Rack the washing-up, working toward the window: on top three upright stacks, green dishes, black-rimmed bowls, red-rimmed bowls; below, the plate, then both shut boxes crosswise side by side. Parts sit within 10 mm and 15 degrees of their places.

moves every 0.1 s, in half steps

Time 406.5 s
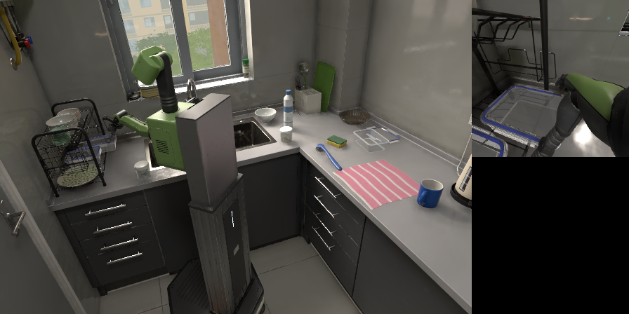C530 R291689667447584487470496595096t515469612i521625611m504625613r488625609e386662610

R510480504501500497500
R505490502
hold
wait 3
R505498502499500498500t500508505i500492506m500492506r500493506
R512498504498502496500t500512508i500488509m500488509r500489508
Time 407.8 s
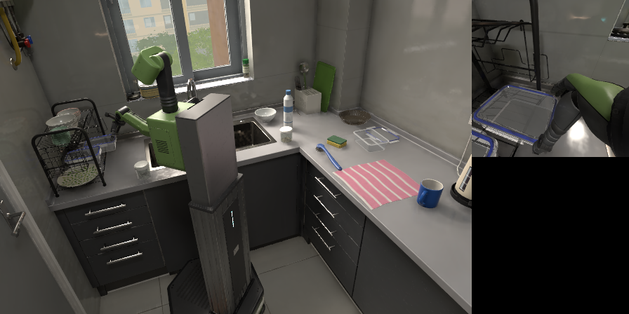C530 R297687668451586488472498596096t515482620i521602625m504602625r488604622e389664612

R517498504498502496500t500509504i500488500m500487500r500488500
R517500504498502496500t500511503i500489499m500488500r500489500
R517502504500502494500t500510502i500491500m500495500r500490500
R515502505t500513501m500496500r500495500
R513504505498502496500t500513500r500497500
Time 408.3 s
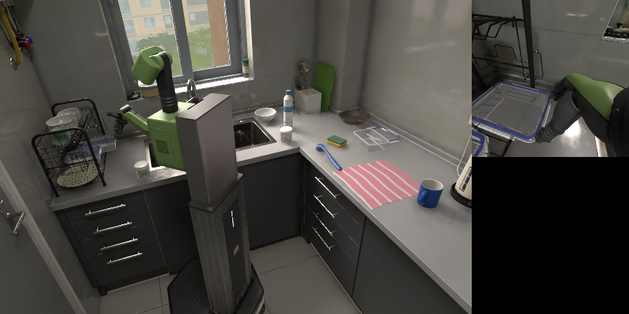C530 R301687670455588488473499596074t515498625i521586626m504588625r488587622e390665613

R512506504498502496500t500503500m500499500
R512508504498502496500t500509501i500493500m500495500
R512512504t500502500i501500500m500499500
R510512502499502498500t500510500i500497500m500498500
R507512501499502498500t501521497i500491499m500495499
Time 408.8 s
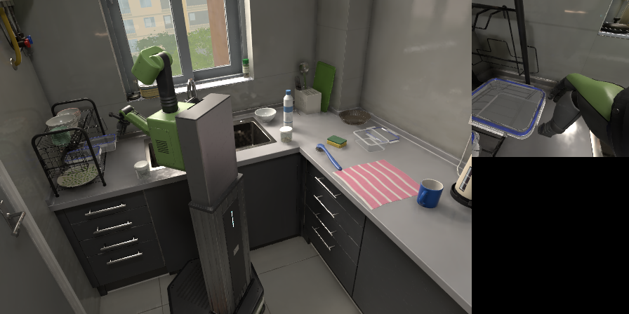C530 R304690671457589488475501597059t515509625i521583626m504584625r488586622e392667613

R504514500497502499500t500500499i500501500m499500500
R498514501t500492500i500506500m500503500
R493512499499502503500
R487506495m500502500
R484504494497500503500
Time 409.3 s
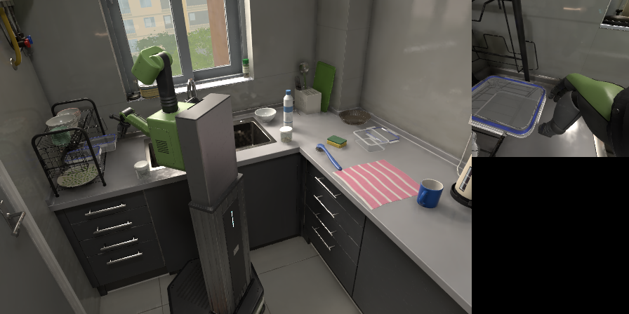C530 R304693670456589487476503597061t515509625i521585626m504585625r488586622e392667613

R478498494498500505500
R473500492499500507500
R470500491499500507500
R473500492499500507500
R473500492499500507500
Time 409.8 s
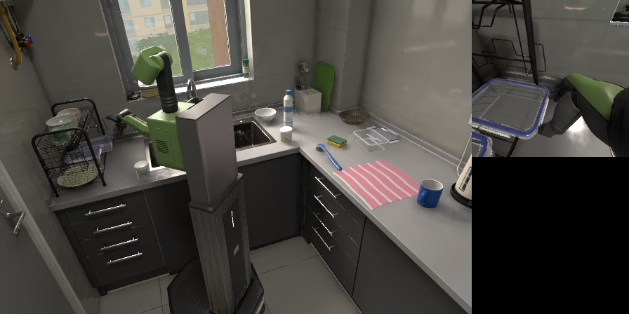C530 R297693668451586485476503597062t515509625i521585626m504585625r488586622e388664611

R470500491497500508500
R470500491497500508500
R471500493499500507500
R471500493499500507500
R473502492497500508500
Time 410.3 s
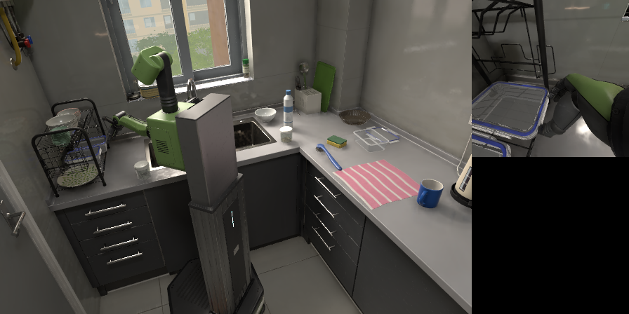C530 R289693666445582483476504597062t515509625i521585626m504585625r488586622e384659610

R475500491499500507500
R478500494498500505500
R483500496
R490500496499500503500
R495500498
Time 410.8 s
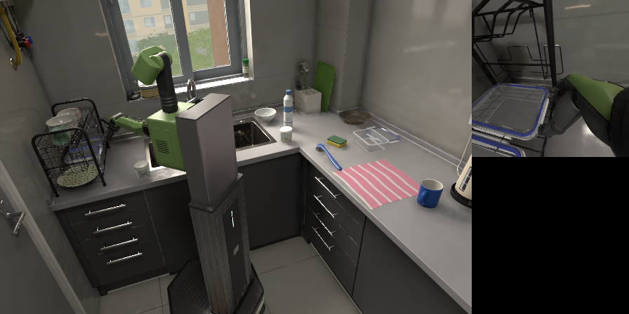C530 R283693664442579482475504597062t515508625i521585626m504585625r488586622e381654610

hold
hold
R509498501t500495500i500504500m500505500r500504500
R521494504500500496500t500487500i500513500m500513500r500512500
R541486509501502493500t500480498i500517499m500520500r500520500
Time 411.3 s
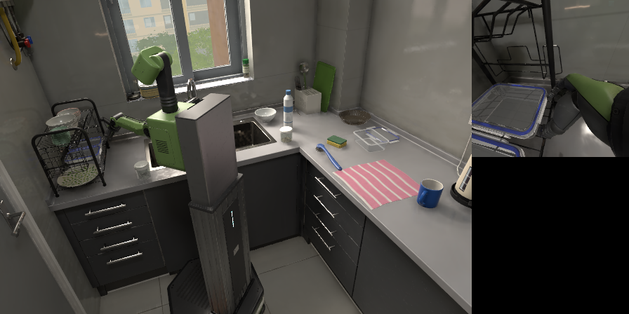C530 R285693665443580482476504597073t515503625i521591626m504591625r488592622e382656610

R558476515502504490500t500480495i500523493m500522496r500520496
R576470522501510493500t500478491i500523488m500520491r500523490
R584462530500516496500t501476486i500525483m500522486r500520487
R583462533500520500500t498482486m500515489
R574462532499522503500t499490491m500511492r500508493
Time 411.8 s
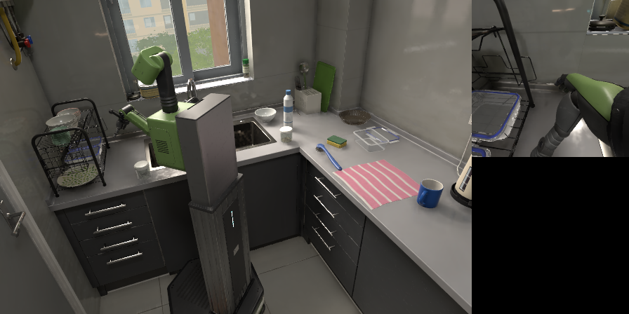C530 R305684672445583490487504599096t516469612i521627609m504625612r488625610e394668613

R558472524499518503500t500496495m500505496r500506495
R537480517501512502500t501499499
R518492508t500499499
R505496502500502500500t500499499
hold
